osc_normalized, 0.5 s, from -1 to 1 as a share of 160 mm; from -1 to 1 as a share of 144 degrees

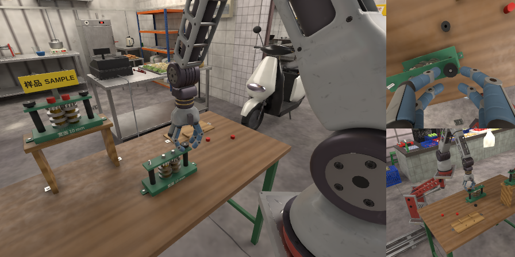R 558 -349 132, 0 0 -100, -89 -45 0, 37, tips 18 -27 147, 18 26 147, -18 22 146, -18 -22 146. Base. Camera 501 223 516, 5 -87 -49, -100 -5 -2

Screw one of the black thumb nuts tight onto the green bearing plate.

[-0.055, -0.089, 0.000, 0.001, 0.003, 0.415, 0.45, 0.000, 0.007, 0.000, 0.000, 0.000, 0.000, 0.000, 0.007, 0.003, 0.000, -0.009, 0.003, 0.000, 0.000, 0.000]
